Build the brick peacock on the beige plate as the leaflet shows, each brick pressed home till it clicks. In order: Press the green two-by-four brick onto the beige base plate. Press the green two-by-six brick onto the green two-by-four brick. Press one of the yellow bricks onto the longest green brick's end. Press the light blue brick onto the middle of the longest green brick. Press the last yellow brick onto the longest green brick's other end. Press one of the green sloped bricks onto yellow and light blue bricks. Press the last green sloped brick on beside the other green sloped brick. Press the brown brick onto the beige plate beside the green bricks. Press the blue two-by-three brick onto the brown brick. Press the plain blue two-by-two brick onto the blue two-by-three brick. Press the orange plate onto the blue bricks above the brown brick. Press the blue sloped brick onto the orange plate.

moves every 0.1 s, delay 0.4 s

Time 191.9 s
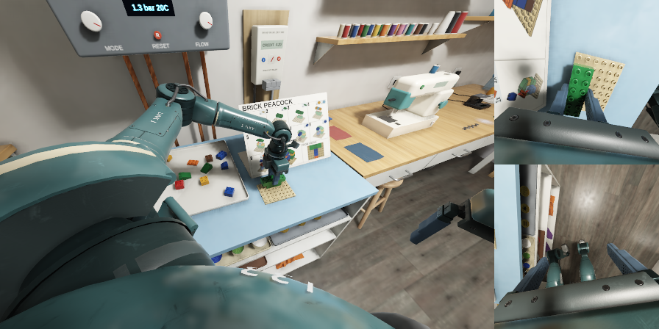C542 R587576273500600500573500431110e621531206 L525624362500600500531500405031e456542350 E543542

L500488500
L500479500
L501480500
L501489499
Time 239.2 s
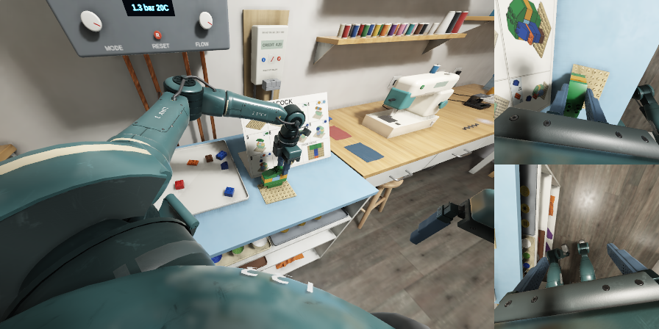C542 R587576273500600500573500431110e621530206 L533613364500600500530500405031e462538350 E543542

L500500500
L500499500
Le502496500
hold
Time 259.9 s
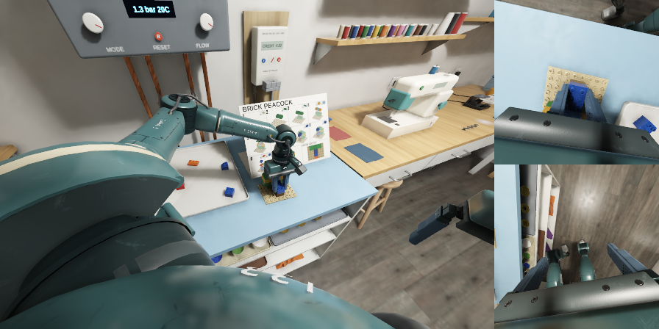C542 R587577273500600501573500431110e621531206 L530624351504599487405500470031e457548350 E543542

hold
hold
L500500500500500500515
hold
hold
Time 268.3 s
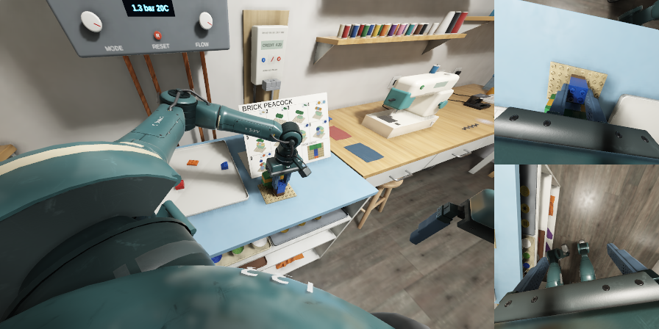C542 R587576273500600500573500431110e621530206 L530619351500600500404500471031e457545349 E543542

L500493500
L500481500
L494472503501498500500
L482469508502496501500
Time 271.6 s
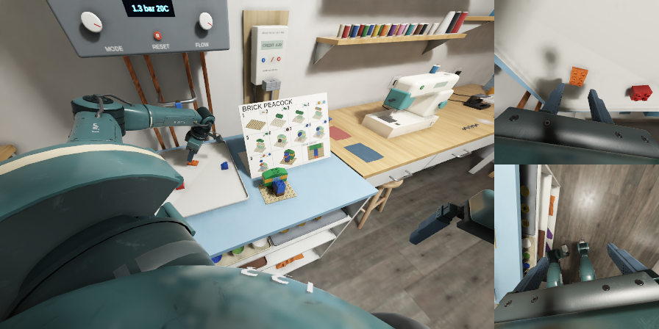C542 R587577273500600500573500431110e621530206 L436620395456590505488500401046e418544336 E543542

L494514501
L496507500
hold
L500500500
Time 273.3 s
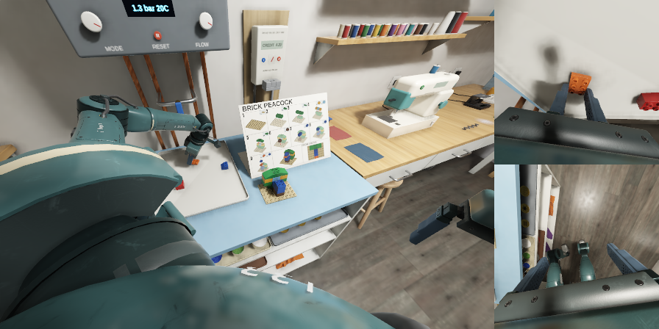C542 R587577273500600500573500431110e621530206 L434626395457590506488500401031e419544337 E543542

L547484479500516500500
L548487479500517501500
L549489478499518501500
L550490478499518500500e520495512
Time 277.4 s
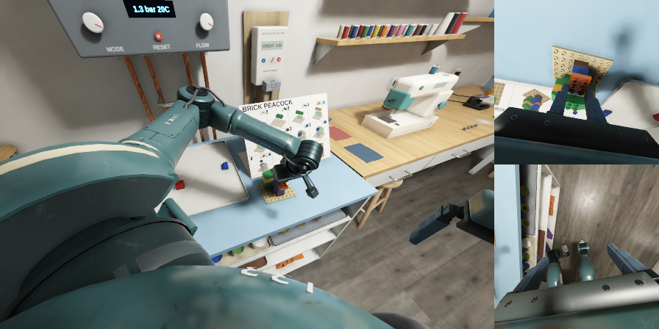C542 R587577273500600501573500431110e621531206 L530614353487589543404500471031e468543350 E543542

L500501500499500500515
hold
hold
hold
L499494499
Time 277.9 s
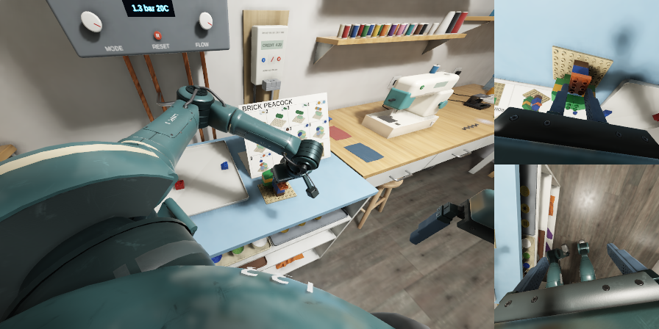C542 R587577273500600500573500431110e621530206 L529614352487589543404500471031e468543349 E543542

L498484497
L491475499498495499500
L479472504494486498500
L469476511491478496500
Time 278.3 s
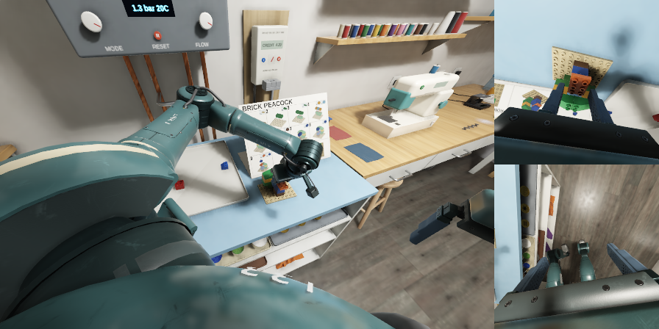C542 R587577273500600500573500431110e621530206 L529614352487590542404500471046e468543349 E543542

L464483516490474494500
L463490519489473493500
L462494521490472492500e456499492
L462497522491472491500e455500489
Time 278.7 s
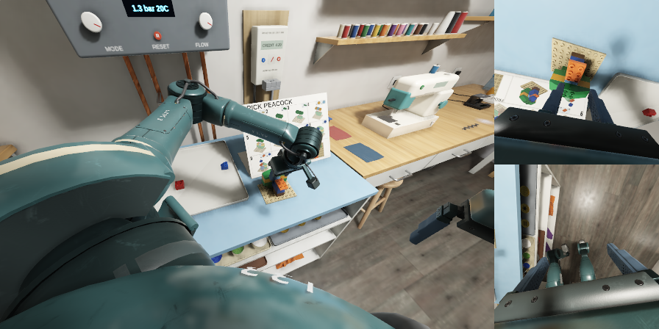C542 R587577273500600500573500431110e620530206 L525605352485592537407500462046e462540350 E543542

L462499523492472490500e455501486
L462502523493472489500
L463504524494473488500
L463507524496473488500
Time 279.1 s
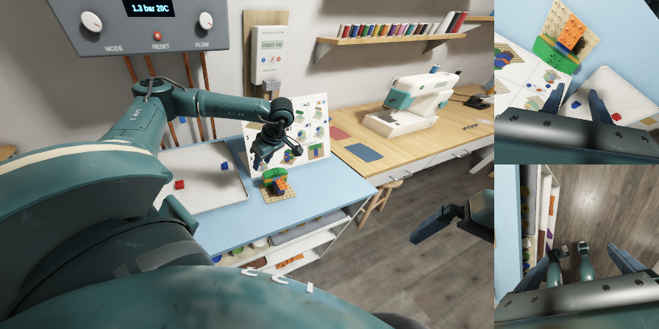C542 R587577273500600500573500431110e621530206 L510600360484597516429500430046e444539348 E543542

L463509525497472488500
L464513525498472487500
L465519526499473487500
L470525524501476489500
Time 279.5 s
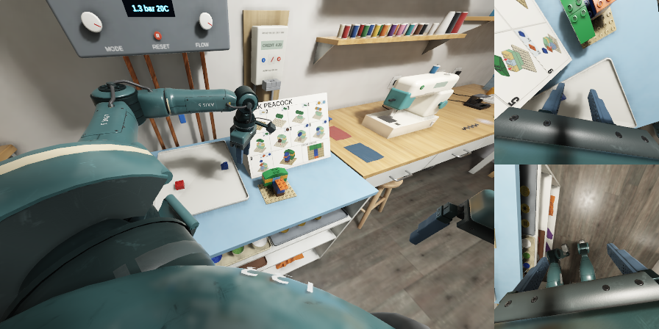C542 R587577273500600500573500431110e621530206 L494600370497600501463500407046e426540341 E543542

L477530521501481492500
L487531515501488495500
L495527509
L501519504501499499500
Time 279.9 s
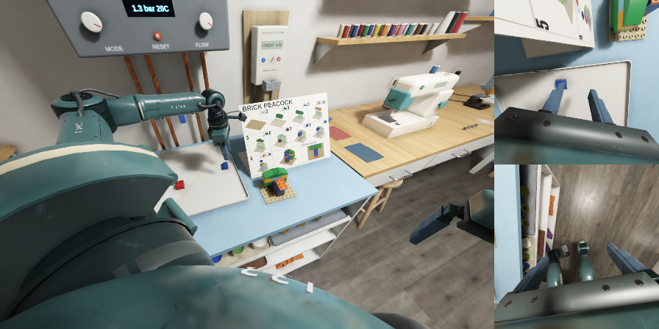C542 R587577273500600500573500431110e621530206 L478606380516599500503500400046e413542333 E543542

L502510501
L501504500
hold
hold
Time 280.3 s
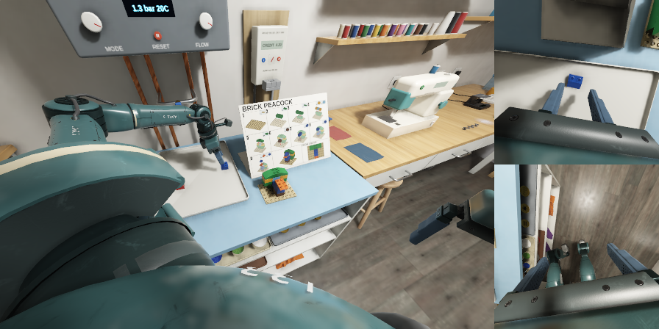C542 R587577273500600500573500431110e621530206 L472618387523597505523500403046e411543331 E543542

hold
L503509502500501500500
L506517503
L506519502
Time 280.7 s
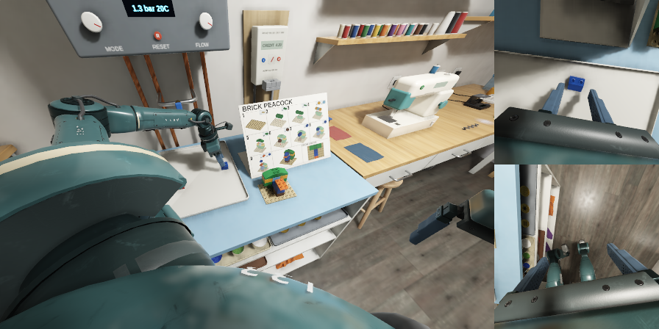C542 R587577273500600500573500431110e621530206 L472621387524597506523500403046e411543332 E543542

L504514501500500500460
L501508500500500500460
L500503500500500500460
L500500500
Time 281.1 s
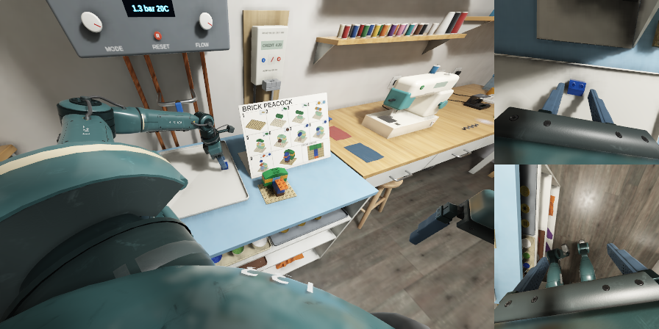C542 R587577273500600500573500431110e621530206 L474626388524597506522500402046e413544333 E543542

L500498500
L497488499
L497477497500499500500
L504467490500494500500
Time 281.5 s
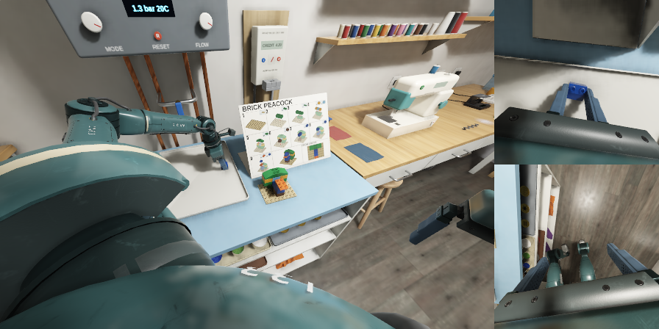C542 R587577273500600500573500431110e621530206 L474628388524597506522500402031e415545334 E543542

L515462483500486500500
L525466476500478500500
L532475473499471500500
L536483472499468500500
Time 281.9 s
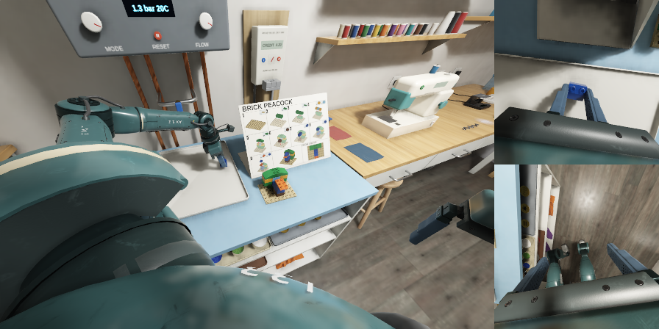C542 R587577273500600500573500431110e621530206 L474622387524597506523500403030e413544333 E543542

L538488473499468500500
Re500501500 L538491473500468500500e523498518
L539493473500467499500e530496522
L539494474500467499500
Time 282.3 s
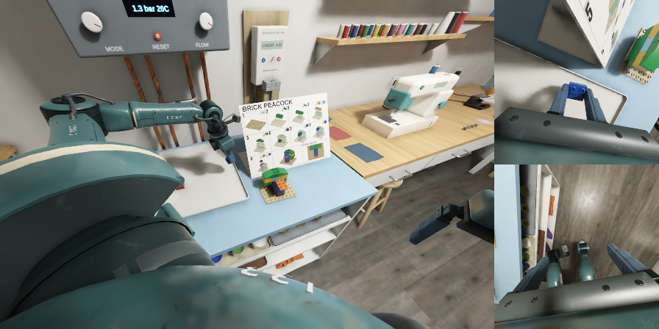C542 R587577273500600500573500431110e621530206 L485609377520597514555500416030e410542331 E543542

L538496474499467500500
L538498476499467500500
L538499477499468500500
L538501478499468499500
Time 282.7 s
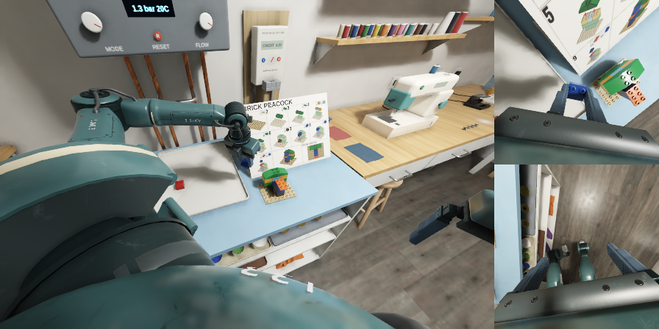C542 R587577273500600500573500431110e621531206 L501605366512597522587500450030e420542338 E543542

L537503480500468499500
L532506487500474500500
L525509495500482500500e534502503
L513510500500490499500
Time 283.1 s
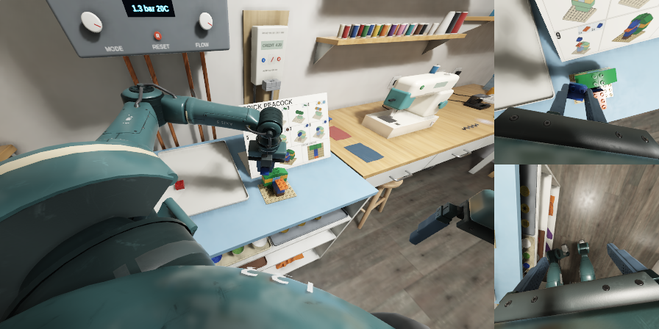C542 R587577273500600500573500431110e621531206 L517604356501597524600501494030e440542347 E543542

L504508500
L500505500
hold
hold
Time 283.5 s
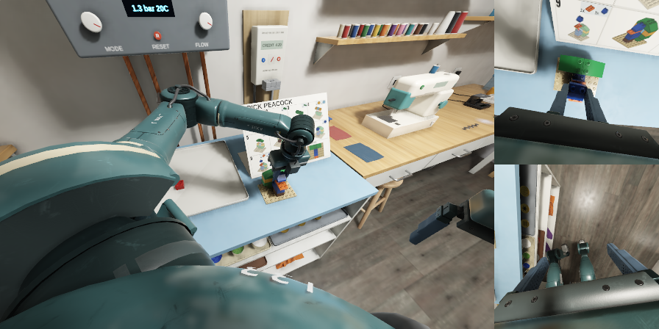C542 R587577273500600500573500431110e621531206 L529607351493597524596500528030e459543350 E543542

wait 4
L500502501
L500504502
L499505501
L500504500
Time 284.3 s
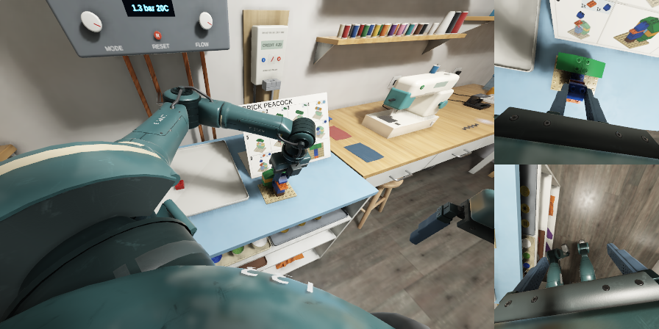C542 R587577273500600500573500431110e621531206 L530609351493597523596500529030e460544350 E543542

L500504499
L500504499
L500507500
L500511501
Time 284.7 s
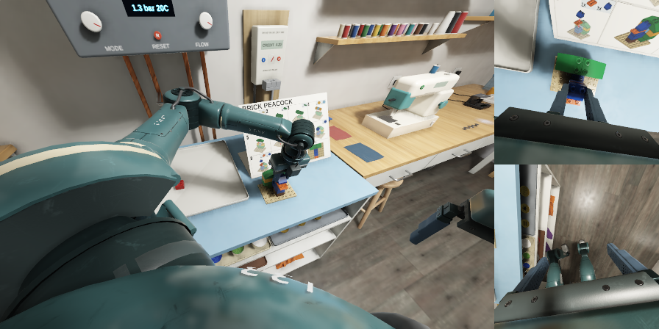C542 R587577273500600500573500431110e621531206 L530610352493597523596500529030e460545350 E543542

L500512501
hold
L500507501
L500503500
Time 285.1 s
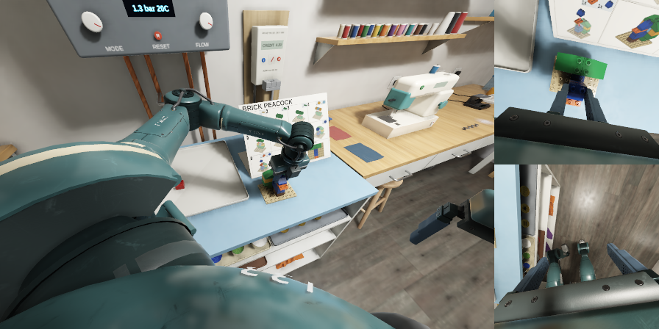C542 R587577273500600501573500431110e621531206 L530612352493597524596499529030e460545350 E543542

L500502500
hold
hold
hold
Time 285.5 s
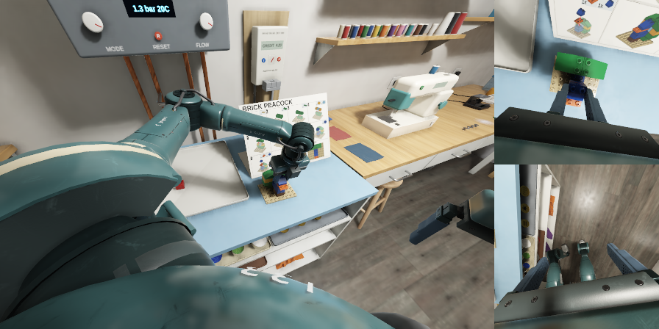C542 R587577273500600501573500431110e621531206 L530612352493597524596500529030e461546350 E543542

L500502500500500500516
hold
hold
hold
L500498500500500500514
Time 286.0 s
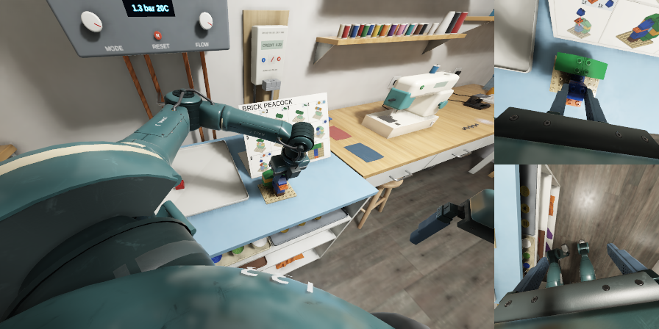C542 R587576273500600500573500431110e621531206 L530612352493597524596500529030e461546350 E543542

L500490500
L500479499499500500500
L501467496498500499500
L503460492497500499500
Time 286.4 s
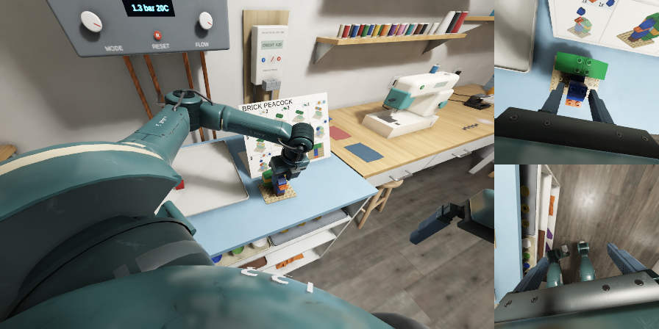C542 R587576273500600500573500431110e621531206 L530612352493597524596500529051e461546350 E543542

L505460484494500498500
L507463477491500497500e504485499
Re500499500 L508470474489500497500e504488499
L508478474489500497500e503493500
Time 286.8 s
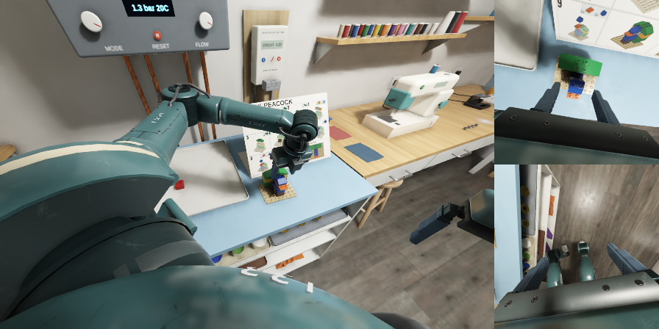C542 R587577273500600500573500431110e621531206 L530602350494597522596500529060e460543350 E543542

L507487477490500497500
L505495482493500498500
L503498490496500499500
hold
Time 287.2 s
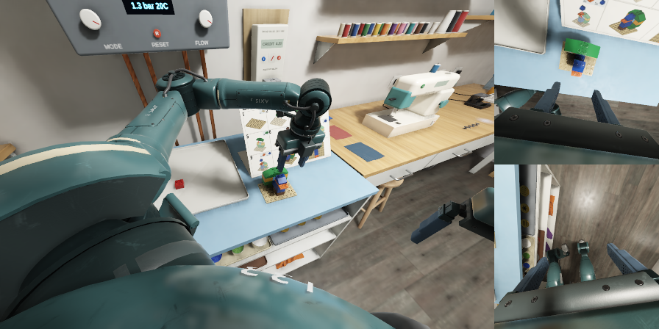C542 R587576273500600500573500431110e620531206 L533587341498600509596500529060e460537349 E543542

L500500500
hold
hold
L500500500
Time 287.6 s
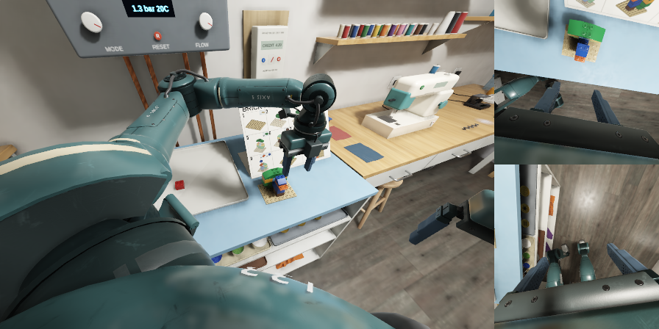C542 R587577273500600500573500431110e621531206 L535585335500600501596500529060e461537350 E543542

hold
hold
hold
hold
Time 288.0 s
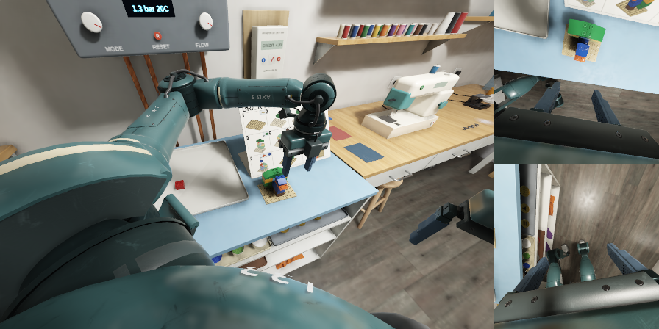C542 R587577273500600500573500431110e621531206 L535585335500600500596500529060e461537350 E543542

hold
hold
hold
hold
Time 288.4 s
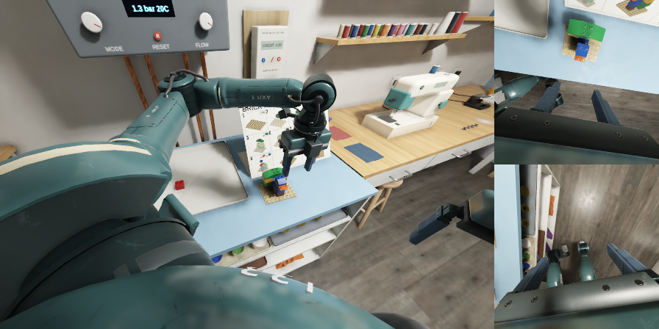C542 R587577273500600500573500431110e621531206 L535585335500600500596500529060e461537350 E543542

done
